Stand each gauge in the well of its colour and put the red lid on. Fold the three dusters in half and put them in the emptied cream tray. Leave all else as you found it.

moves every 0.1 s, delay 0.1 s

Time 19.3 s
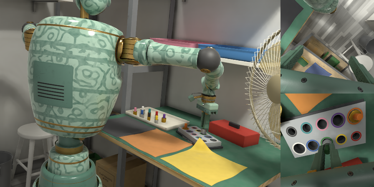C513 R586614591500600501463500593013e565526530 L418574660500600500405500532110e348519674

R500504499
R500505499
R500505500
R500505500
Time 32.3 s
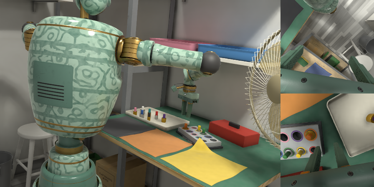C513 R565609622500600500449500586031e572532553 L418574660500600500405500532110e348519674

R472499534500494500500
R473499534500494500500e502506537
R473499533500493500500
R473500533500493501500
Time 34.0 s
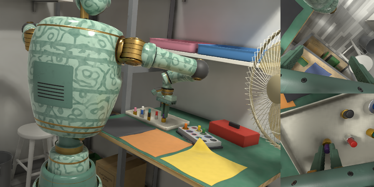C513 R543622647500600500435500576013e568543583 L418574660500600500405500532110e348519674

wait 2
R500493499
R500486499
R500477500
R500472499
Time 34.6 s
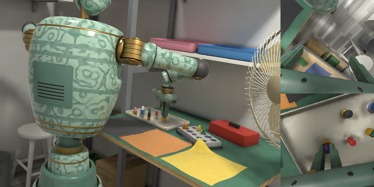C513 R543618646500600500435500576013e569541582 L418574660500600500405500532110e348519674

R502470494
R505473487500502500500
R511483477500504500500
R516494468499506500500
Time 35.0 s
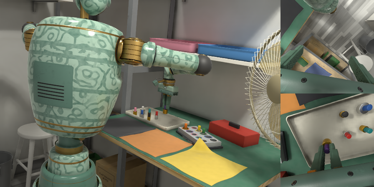C513 R545606643500600501437499577013e571536575 L418574660500600500405500532110e348519674

R518500463499507500500
R518500462500507500500
R518499463500507500500
R518499463500507500500
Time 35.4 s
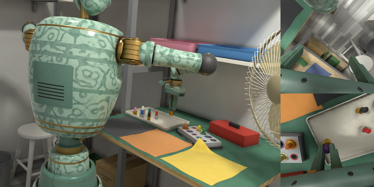C513 R553606628500600500445500583013e572533558 L418574660500600500405500532110e348519674

R518500463500507500500
R518500463500506500500
R519500463499506500500
R519499463499507499500
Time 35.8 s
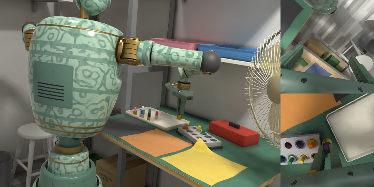C513 R562606612500600500453499588013e569529542 L418574660500600500405500532110e348519674

R518500464500507499500
R517502466500507500500
R512509475500505500500
R507516486
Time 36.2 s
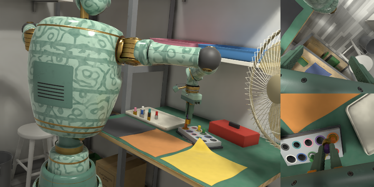C513 R570607597500600500462500593013e565525530 L418574660500600500405500532110e348519674

R502517495
R500514499
R500508500
hold
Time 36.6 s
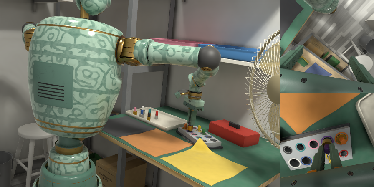C513 R571614595500600500463500593013e566525532 L418574660500600500405500532110e348519674

hold
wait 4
R500500500
R500502501
R499504500
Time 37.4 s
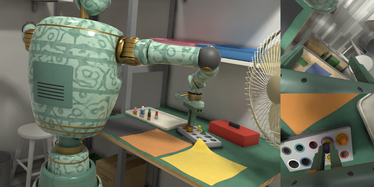C513 R571614595500600500462500593013e566525532 L418574660500600500405500532110e348519674

R499504500
R500504499500501500500
R500504500
R500504500
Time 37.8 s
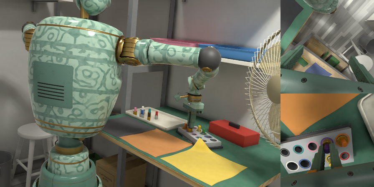C513 R571616595500600500463500593013e566526533 L418574660500600500405500532110e348519674

R500504500
R500505499
R500505499
R500504500
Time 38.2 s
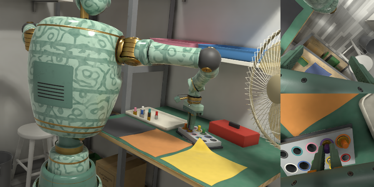C513 R571619595500600500463500593013e567526534 L418574660500600500405500532110e348519674

hold
R500499500
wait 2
R499499499
hold
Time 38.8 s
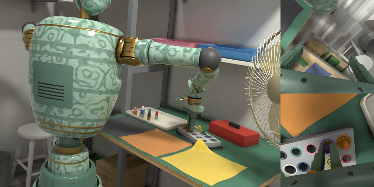C513 R571619596500600500463500593013e567526534 L418574660500600500405500532110e348519674

hold
R500500500500500500518
hold
hold
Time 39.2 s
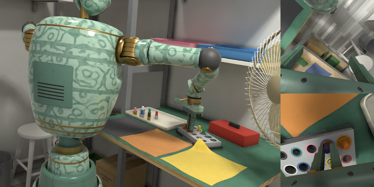C513 R571619595500600500463500593031e567527534 L418574660500600500405500532110e348519674

hold
hold
R499495500
R499489500
R500485499
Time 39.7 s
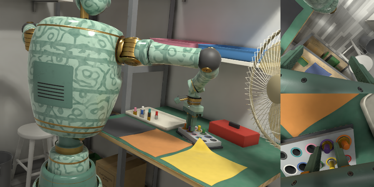C513 R571618595500600500463500593031e566526533 L418574660500600500405500532110e348519674

R500485499
R500489500
hold
hold
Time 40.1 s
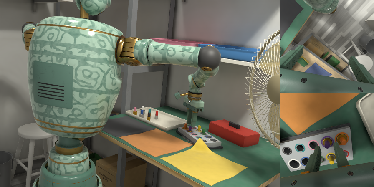C513 R571613595500600500463500593031e565525532 L418574660500600500405500532110e348519674

hold
R499494500
R498488502500499500500
R491490509500498500500
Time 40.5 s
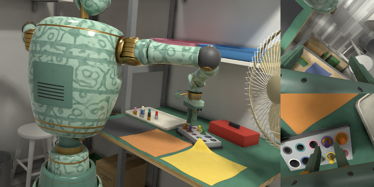C513 R571611596500600500463500593031e565524531 L418574660500600500405500532110e348519674

R483495518500496500500
R476498526500495500500
R473499530500495500500
R471499532500494500500
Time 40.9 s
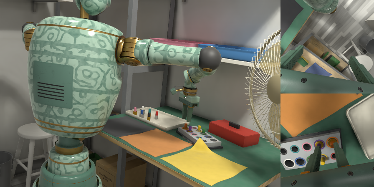C513 R563609604501600500458500591031e568528539 L418574660500600500405500532110e348519674

R470499532500494500500
R470499532500494500500
R471500532500494501500
R471500533500494501500
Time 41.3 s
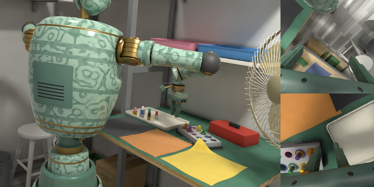C513 R550609618501600500450500587031e572534555 L418574660500600500405500532110e348519674

R471499532500494500500e503510542
R471499532500494500500
R471499532501494500500
R471500532500494500500
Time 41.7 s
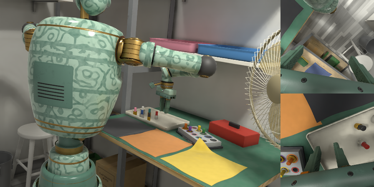C513 R537609631500600500443500582031e571538573 L418574660500600500405500532110e348519674

R472500531500494500500
R474504528500494500500
R478510524501495500500
R487519514
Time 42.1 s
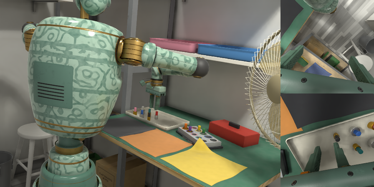C513 R525611644500600499436501576031e567542589 L418574660500600500405500532110e348519674

R495525506
R499523501
R500516500
R500508499
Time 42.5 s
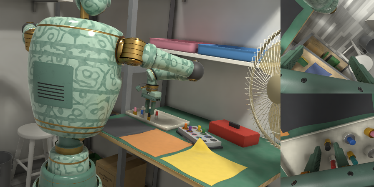C513 R523620647500600500435500576031e565547592 L419574660500600500405500532110e348519674

hold
R500500499
hold
R500500500500500500469
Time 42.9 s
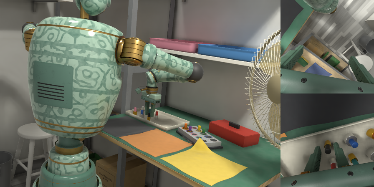C513 R523622647500600500435500576031e565548591 L418574660500600500405500532110e348519674

hold
hold
hold
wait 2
R499493499
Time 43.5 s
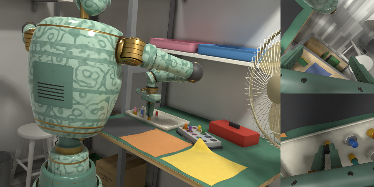C513 R523622647500600500435500576013e565548591 L418574660500600500405500532110e348519674

R499485499
R500476500
R501471499
R505471494
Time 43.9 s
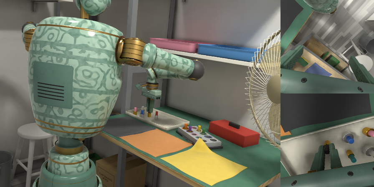C513 R523614647500600500435500576013e565545591 L418574660500600500405500532110e348519674

R509475486500501500500
R516485476499503500500
R522495468499504500500
R524500464500504501500
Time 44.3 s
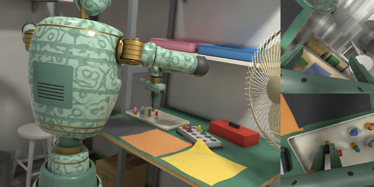C513 R529606638500600500437500578013e570538580 L418574660500600500405500532110e348519674

R524500464500504500500
R524499465500504500500
R525500465499504500500
R525500464499505500500
